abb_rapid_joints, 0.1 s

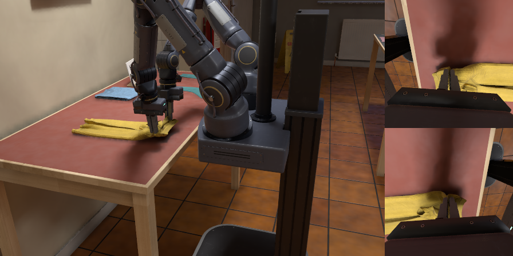R joints 1 44 25 121 -53 36 -22, 351 -53 852, -3 14 -99, -100 0 3, 4. L joints -16 38 0 123 -26 26 -51, 353 82 852, -3 -14 -99, 100 -1 -3, 3. Torso joints 522. Base. Camera -196 1183 1364, 31 -87 -38, -94 -33 -2
T_ROB_R: MoveAbsJ [0.6,43.9,25.5,121.5,-53.3,36.2,-21.5], vmax, fine, tool0;
T_ROB_R: g_MoveTo 3.9;
T_ROB_L: MoveAbsJ [-16.0,38.2,-0.5,123.1,-25.7,25.7,-50.5], vmax, fine, tool0;
T_ROB_L: g_MoveTo 3.4;
Set_torso [522.1];
Set_base [0.0,0.0,0.0];

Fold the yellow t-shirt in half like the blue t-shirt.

T_ROB_R: MoveAbsJ [2.7,42.9,28.7,118.1,-48.6,41.1,-26.5], vmax, fine, tool0;
T_ROB_R: g_MoveTo 5.1;
T_ROB_L: MoveAbsJ [-13.8,36.5,2.3,119.7,-23.6,31.9,-53.3], vmax, fine, tool0;
T_ROB_L: g_MoveTo 5.3;
